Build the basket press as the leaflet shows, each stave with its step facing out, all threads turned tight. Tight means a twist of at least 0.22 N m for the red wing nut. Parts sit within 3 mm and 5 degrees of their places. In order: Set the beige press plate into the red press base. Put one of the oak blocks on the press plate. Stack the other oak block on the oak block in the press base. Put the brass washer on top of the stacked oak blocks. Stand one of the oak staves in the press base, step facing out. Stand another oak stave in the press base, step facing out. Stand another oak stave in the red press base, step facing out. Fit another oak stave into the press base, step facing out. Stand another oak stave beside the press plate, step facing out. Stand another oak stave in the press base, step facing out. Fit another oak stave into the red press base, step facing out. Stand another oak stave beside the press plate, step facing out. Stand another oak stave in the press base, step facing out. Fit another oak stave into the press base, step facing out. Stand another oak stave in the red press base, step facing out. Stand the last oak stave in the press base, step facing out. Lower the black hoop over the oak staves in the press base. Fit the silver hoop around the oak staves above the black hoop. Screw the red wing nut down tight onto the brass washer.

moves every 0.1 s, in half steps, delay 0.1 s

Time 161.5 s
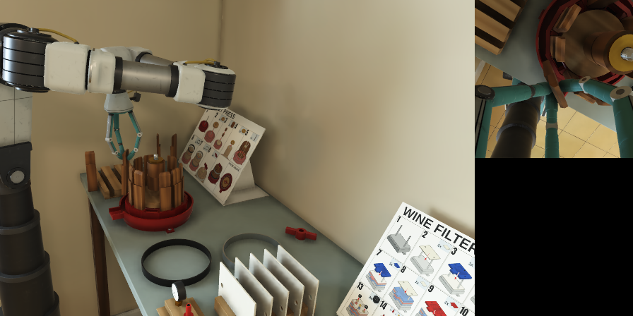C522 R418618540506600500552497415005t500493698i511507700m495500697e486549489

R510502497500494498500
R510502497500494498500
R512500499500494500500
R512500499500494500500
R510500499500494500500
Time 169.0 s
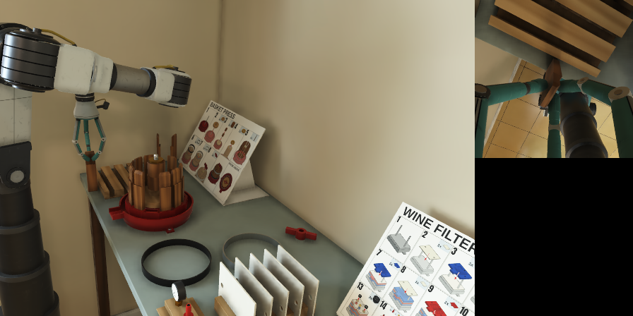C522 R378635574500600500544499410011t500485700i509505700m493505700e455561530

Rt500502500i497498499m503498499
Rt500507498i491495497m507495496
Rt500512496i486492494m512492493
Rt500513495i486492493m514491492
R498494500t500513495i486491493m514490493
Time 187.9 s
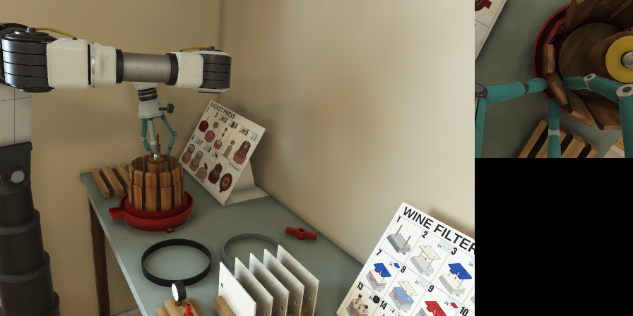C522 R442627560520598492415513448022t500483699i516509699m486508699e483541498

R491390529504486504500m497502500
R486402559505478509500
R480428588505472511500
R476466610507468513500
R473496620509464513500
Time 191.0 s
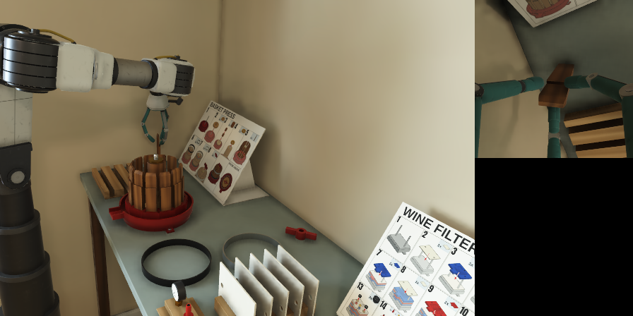C522 R427636630497598519464517408029t500479699i518511699m482511699e457553532

Rt500504500i496497500m504497500
Rt500504500i496498500m504497500
Rt500504500i496498500m504497500
Rt500504500i496498500m504498500
Rt500504500i496498500m501500500
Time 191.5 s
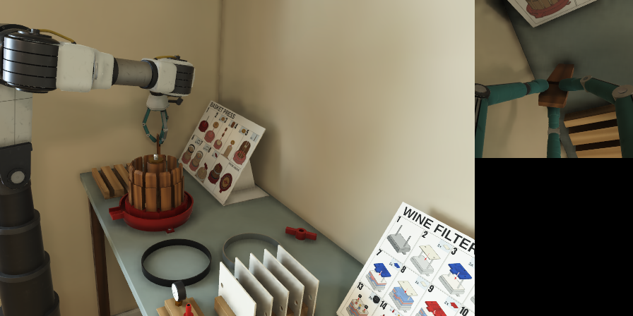C522 R427636630497598519464517408015t500486699i512507699m488507699e457553532

Rt500499500i495498500
Ri495498500
Ri495497499m501500499
Rt500503499i496498498m505497498
Rt500508498i491495496m511494496
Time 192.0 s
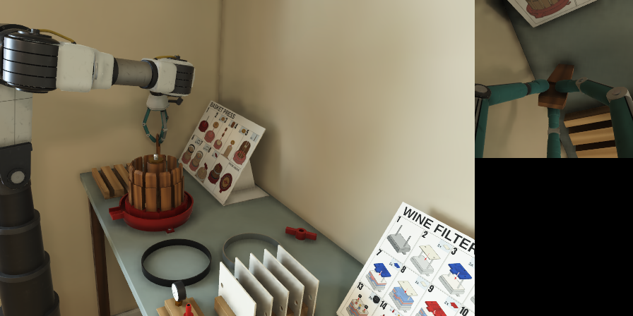C522 R427636630497598519464517408012t500486699i508504700m487507700e457553532

Rt500512496i486493493m516491494
R498492500t500511496i485493493m517491493
R498466500t500509497i486496494m517490493
R498432502
R496396502m517489493
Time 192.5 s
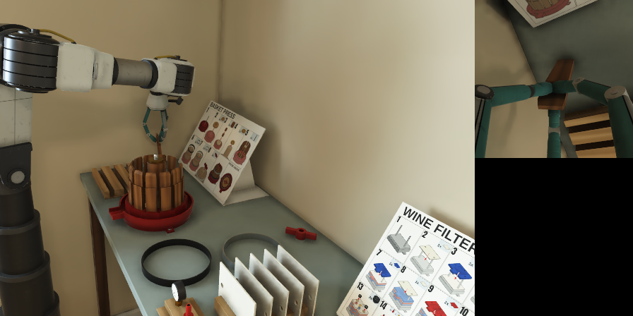C522 R427635630496598519464517408005t500492697i505500698m489507699e457553532

R496372498i486497495
R501360492498498500500
R506360480498494500500
R516366461498492500500
R524378440498490500500
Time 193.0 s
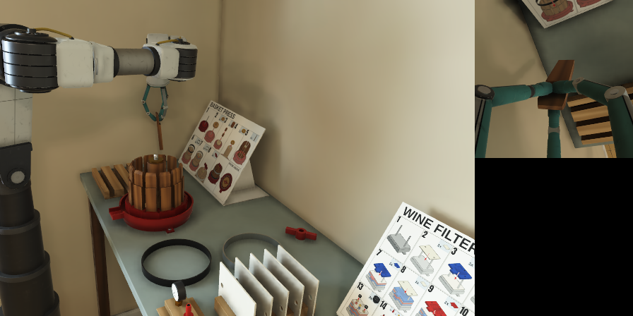C522 R428610629496598519465517408005t500492698i505500698m489506699e459540531

R534394417498488502500
R543412402498486502500
R549430388498486502500t500507498i485498495m516489493
R551444382498484502500
R552452378498484502500
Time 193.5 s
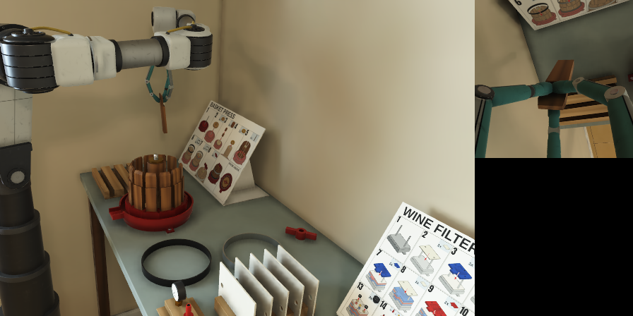C522 R435590613494598518473516405005t500492698i505500698m489506699e472530518

R554454377498484502500
R554454377498484502500
R554456377498484502500i485499495e549486384
R552456376498484502500e544488380
R552456376498486502500
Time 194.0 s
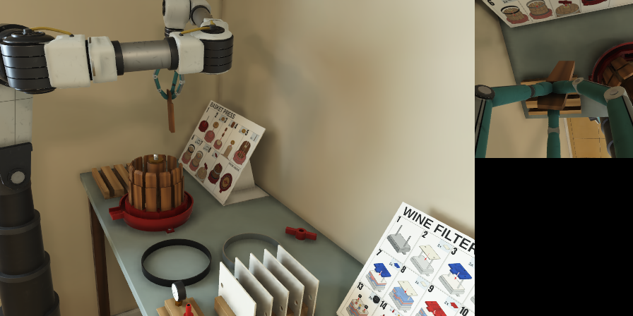C522 R447580588491598517483516403005t500492698i505500698m489506699e485528495

R554462377498486502500
R554472377498486504500
R551504382498488502500
R544542394498488502500
R532582421498490502500i485500495m517490493
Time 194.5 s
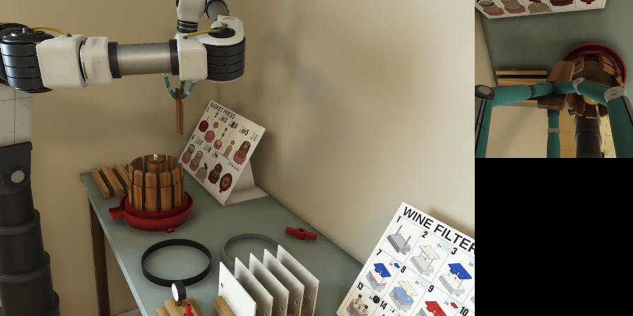C522 R458574562488598516493515401005t500492698i505500698m489506699e491528469

R519612450498490502500
R508630477
R501636492
R498636498e496550480
R496630498e496546484
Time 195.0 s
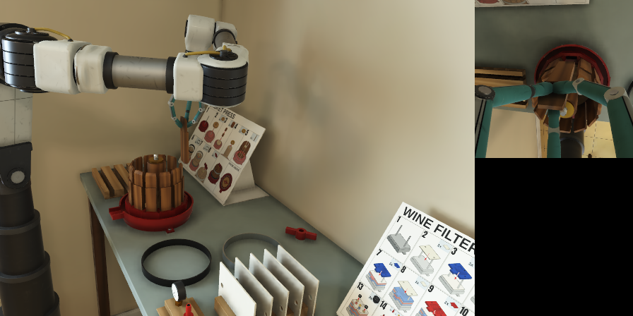C522 R463596551486598514499514401004t500493698i505501698m489507699e492539456

R496608498e495538485
R496582498e497530488
R496546500
hold
hold
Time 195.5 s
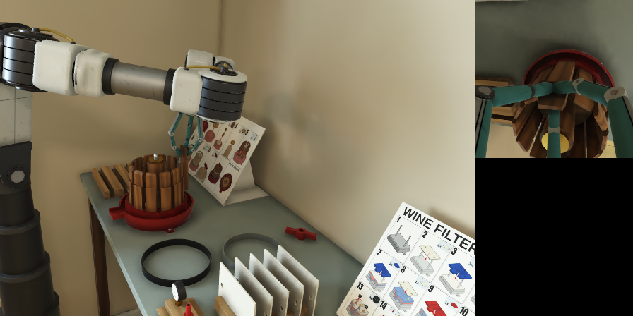C522 R463618551486598514499514401004t500493698i505501698m489507699e491546454

hold
Rt500506498i485501495m518489492
hold
R494498499
R490500497500502500500
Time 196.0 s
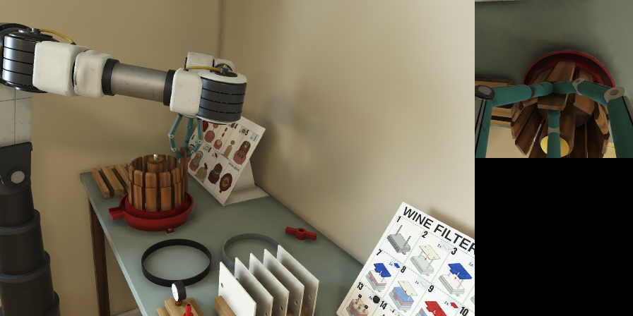C522 R463618551486598514499514401004t500493698i505501698m489507699e491546454

R486500497
R484502495500504500500
R484502495
R484502495500504500500
R484504495
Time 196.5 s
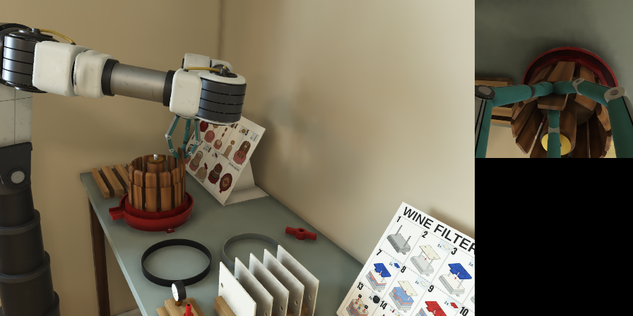C522 R461619550486598515497514401004t500493698i505501698m489507699e491547454

R488506497
R492510497
R494512499
R496512500
R496512500
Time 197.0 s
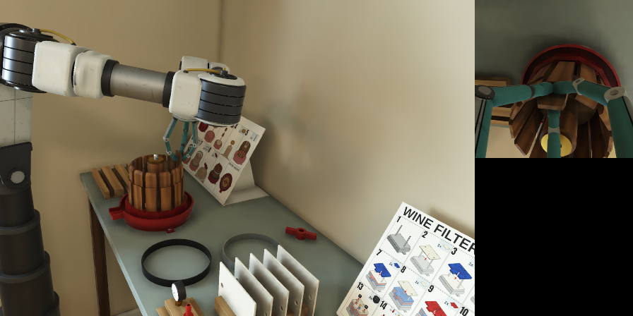C522 R460621550486598515496514401004t500493698i505501698m489507699e491547453

R496512500
R496512500
R496512500
R496512500
R496512498
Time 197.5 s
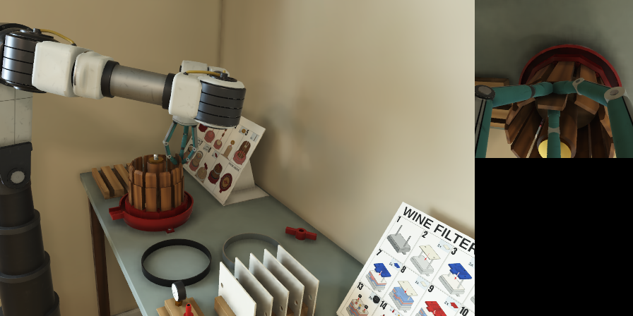C522 R459624550486598515496514401004t500493698i505501698m489507699e491549453

R496512498
R496512498
R496512498
R496510500
R496506500t499505499i486501496m519489492
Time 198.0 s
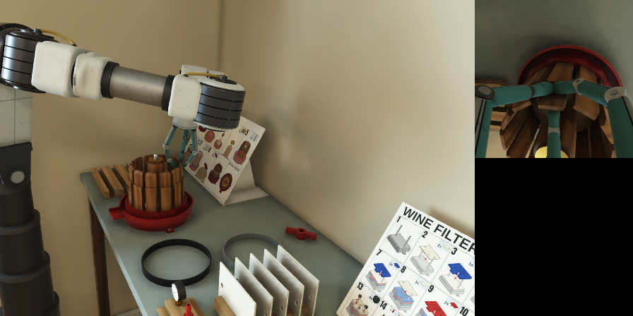C522 R459627549486598515496514401004t500493698i505501698m489507699e491550453

hold
hold
hold
Rt499504498i490500497m514492494
Rt500501499i496500499m505497498
Rt500499500i501500500m499500500
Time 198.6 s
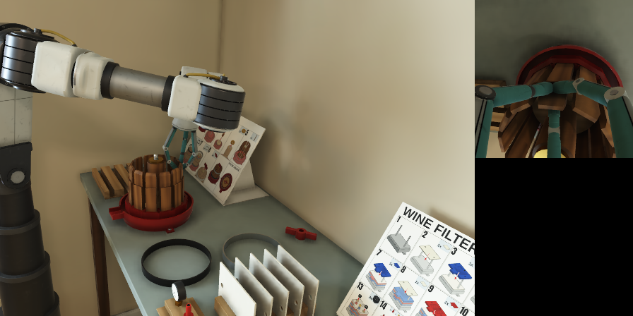C522 R459628549486598515496514401005t500492698i505501699m489507699e490550453

Rt500499500i501501500m499500500
Rt500498500i502501500m499501500
Rt500497500i502502500m499501500
Rt500494500i506504500m496502499
Rt500494501i507506501m496502500
Rm498501500
Rt500498501m501499500
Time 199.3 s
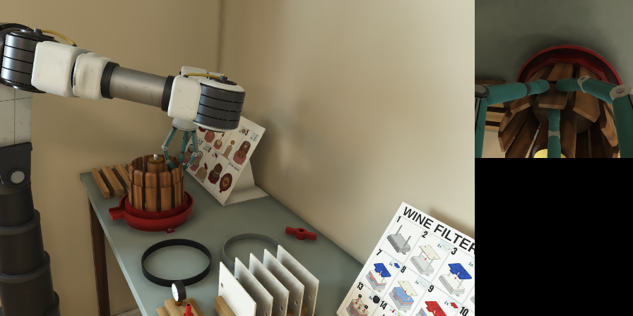C522 R459628549486598515496514401019t500485698i512505699m484510699e490550453

R496492500i501502500
R496466500t500499500i501501500
R497436494t500499500
R501414472498500498500
R503412442496500496500
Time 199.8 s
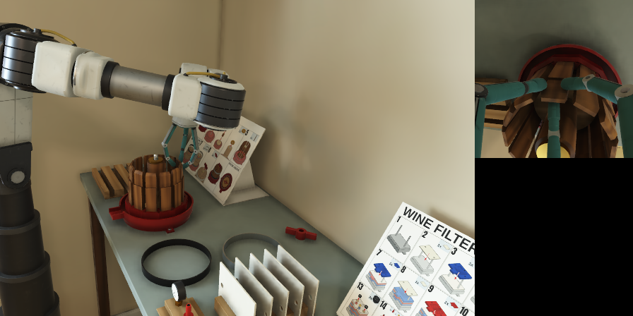C522 R459624549486598515496514401022t500483699i515508700m484509699e491549453

R506444410
R511484387494498495500
R512518373492498495500
R512536369493498493500
R510540370493496493500
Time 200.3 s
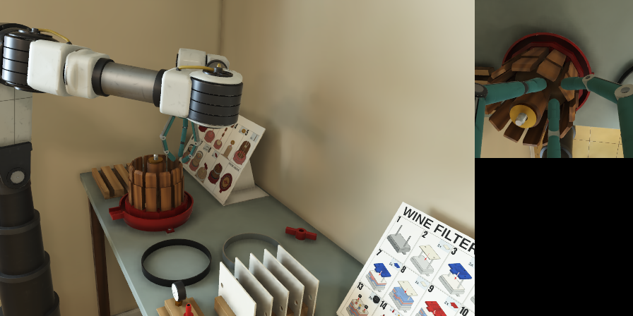C522 R462615532489599512497512401023t500483699i515508700m484509699e489544436

R510542370493496493500
R510542370491496493500
R510542370491498493500
R510544372491498493500
R510548374491498493500
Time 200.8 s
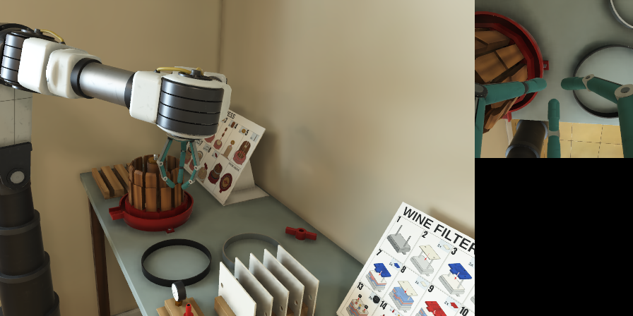C522 R465624504494600507499507400023t500483699i515508700m484509699e479541412

R509560380493496493500
R510574390493496493500
R506594410493498493500
R504608432
R502608458494498495500
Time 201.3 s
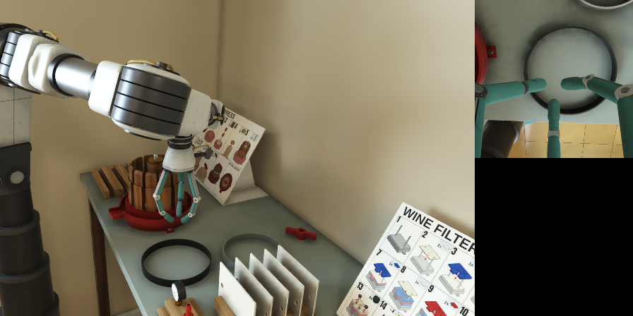C522 R468638480498600502501502400023t500483699i515508700m484509699e468536396

R500594478
R497562492
hold
hold
R496500500
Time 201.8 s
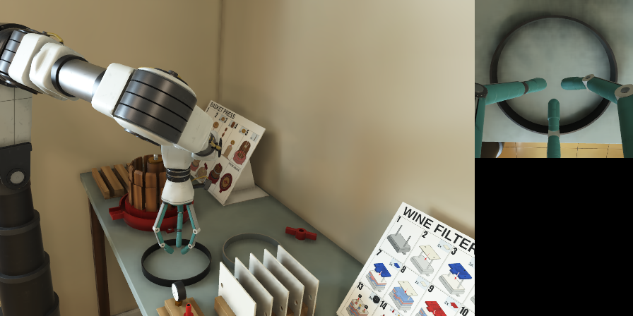C522 R469655474500600499502499400023t500483699i515508700m484509699e470538398

hold
hold
Rt500499500i501501500
Rt500484503i514508503m486508503
Rt500448503i545526502m456526502
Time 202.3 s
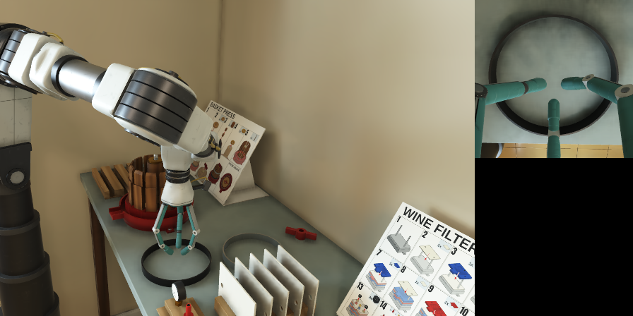C522 R468655474500600499502499400023t500482699i515509700m484509699e470538398

Rt500423495i573542492m427542492
Rt500424485i574543480m426543480
Rt500445481i549528480m451528480
Rt500472487
hold
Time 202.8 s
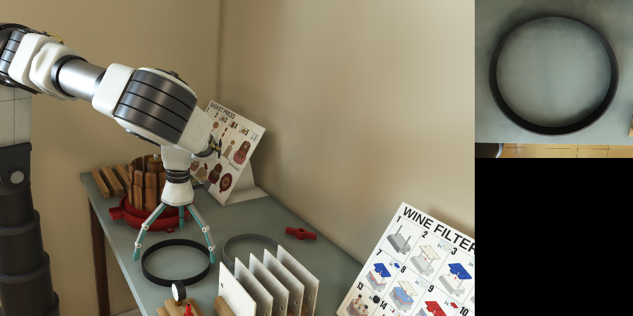C522 R468655474500600499502499400175t500386689i601559687m399559686e470538398

hold
R496514500t500503501i497499501m502499501
R496532500t500510504i492496504m508496504
R498546500t500513507i489494507m511494508
R500546500t500512507i491495507m510494507
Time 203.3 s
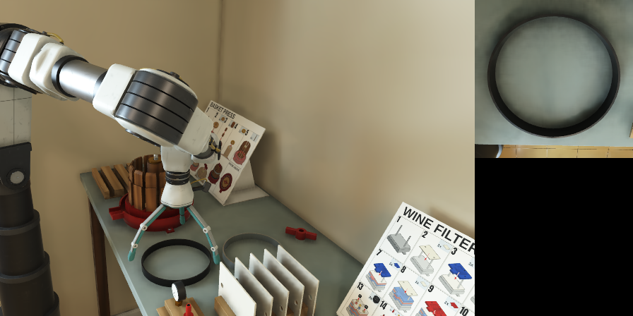C522 R468657474500600499502499400175t500380685i604560684m395561684e471539399

R496532500m505497504
R496516500t500504503i496497504m504497504
Rt500504502i494497503m505497503
R496500500t500501501i498498502m501499501
Rt500505504i495497504m504498503
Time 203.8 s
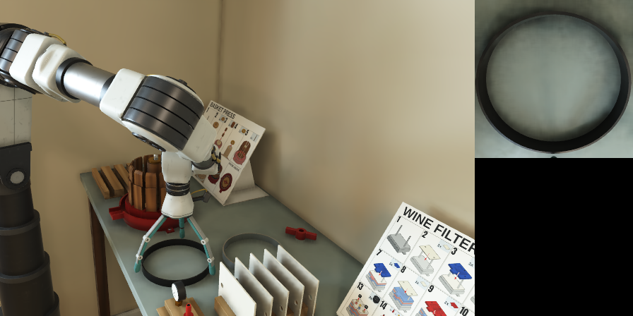C522 R469664474500600499502499400175t500393693i593554693m406554692e472542401

Rt500510506i491495506m508496506
Rt500512506i489494506m510494507
Rt500513503i490494503m510494504
Rt500499499i492495501m500499500
Rt500504502i490494504m509495504
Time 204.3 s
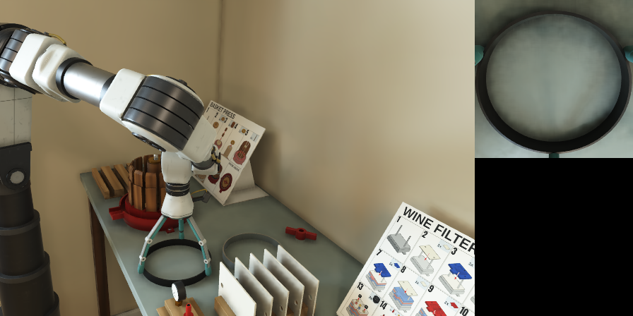C522 R468664474500600499502499400175t500403698i584548699m414550698e472542401

Rt500512505i481488507m520488507
Rt500522506i474485508m529484508
R498496500
R498490500t500520505
R498462500t500519505i473484507
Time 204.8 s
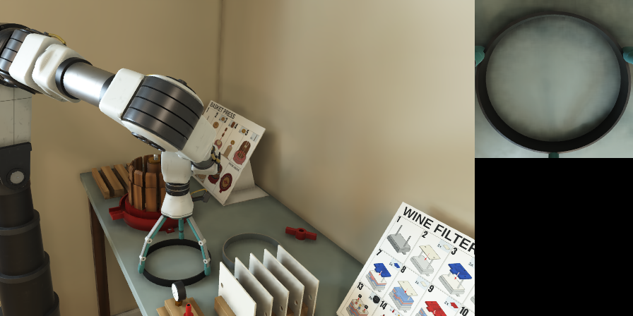C522 R468664474500600500502500400175t500404699i582547699m415549698e472542401

R498426502t500518505
R498388502
R496364502
R496352502
R493348505500498500500e456474452
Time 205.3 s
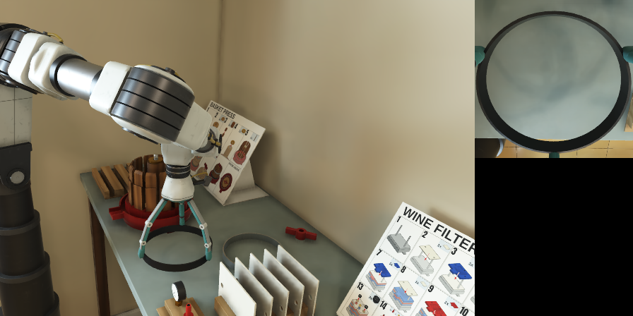C522 R469649474500600500502500400175t500404699i582547699m415549698e468536396

R488350519500496500500
R483356535500494500500
R472372560500492500500i473485506m526483507
R464390583498490500500
R456414606498488500500
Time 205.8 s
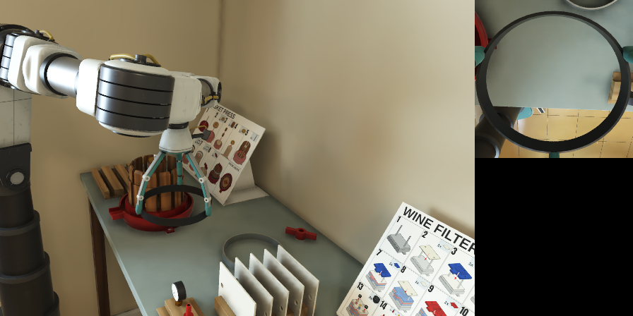C522 R467620479500600500505500400175t500404699i582547699m415549698e465533392

R448434622500486500500e592524629
R445452631500486500500e590520651
R443460635500486500500
R441464635500488500500
R441468635500488500500
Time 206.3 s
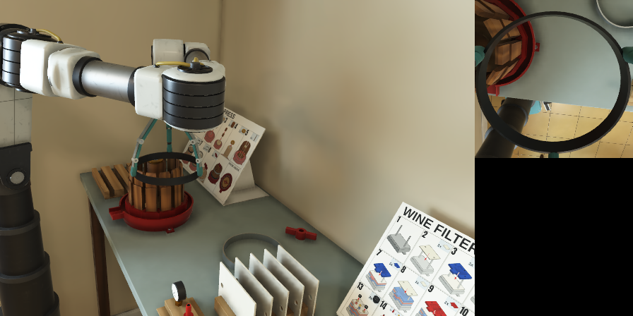C522 R457607503501600499514499401175t500404699i581547699m415549698e484539420

R441478635500488500500
R441494631502488500500
R447530619502490500500
R454566600502490500500
R468600567
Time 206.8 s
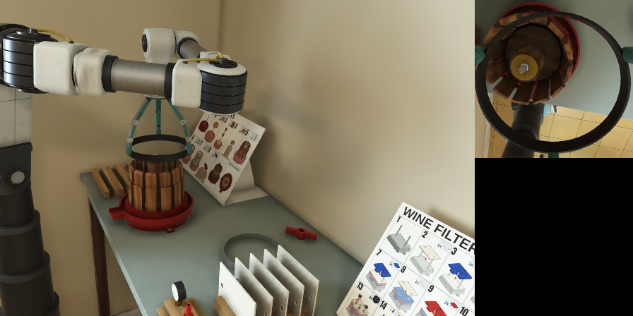C522 R446604530500600499522499403175t500404699i581547699m415549698e492542457

R480616538e491552529
R491606515502498500500e494544499
R496584504t499519505i475485506e495532491
R496550500
hold
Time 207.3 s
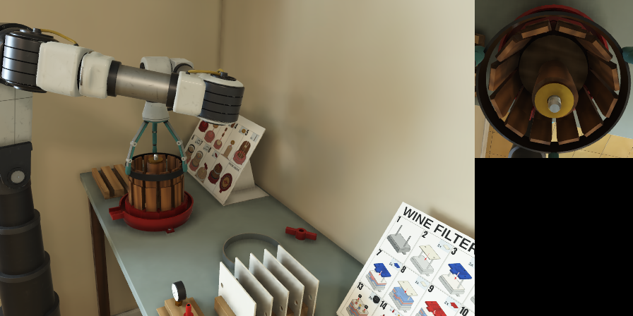C522 R442625540500600499525499403175t500404699i581547699m415549698e490551466

hold
hold
hold
R498498500
R500502498
R500506498t499519505
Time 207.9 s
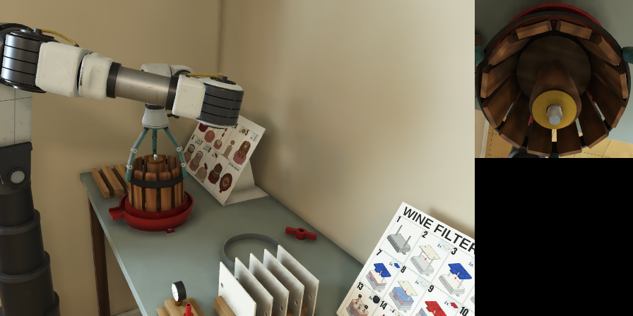C522 R443629540500600500526500403175t500404699i581547699m415549698e490553466

R498508498t499519505
R496508500t499519505
R496508502t499519505
R496506502t499519505
Rt498519505
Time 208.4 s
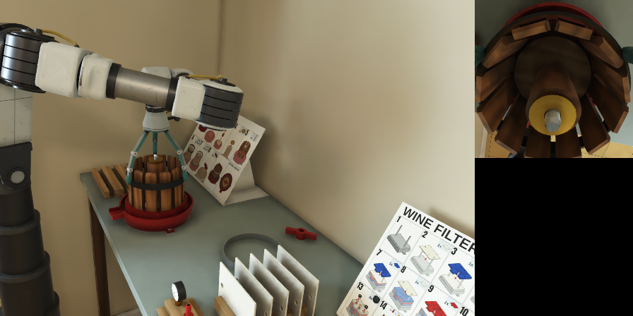C522 R443631539500600500525500403175t500404699i581547699m415549698e490554465

Rt498519505
Rt498519505
Rt498519505
Rt498519505
R496500500t498525506i468481507m534480508
R496512500t499542507i447469506m556468508
R498528500t499552506i435462503m568460505
R498540500t499552507i433461503m569459505
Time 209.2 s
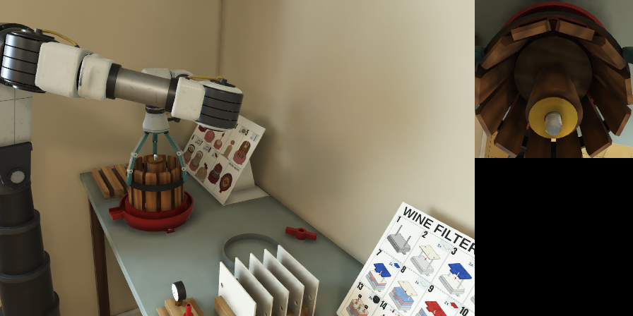C522 R443632540500600500525500403175t500405699i581547699m415549698e490554465

R498546500t499551507i433460503
R496548500t499550507m568458505
R496548498t499550506
R496546498t499550506
R498540500t499551507
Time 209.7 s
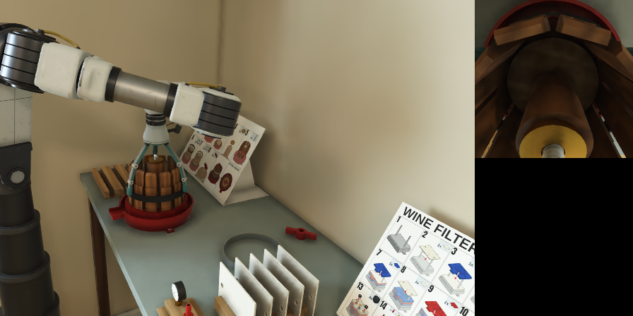C522 R443642539500600499525499403175t500406699i581548699m415550698e489559465

R498532500t499551507
R498522500t498551507
R496514500t498551507
Rt499538506i450469506m552469508
Rt499513504i483490505m517490506
